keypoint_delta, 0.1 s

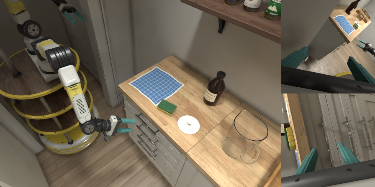R -76 937 571, 82 50 29, -41 85 -33, 58. L -467 655 1295, 69 57 -45, -26 -38 -89, 110. Camera 1018, -2 75 66, 100 2 0

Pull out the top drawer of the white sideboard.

R522511510491521492511480507 L500500500500500500500500500
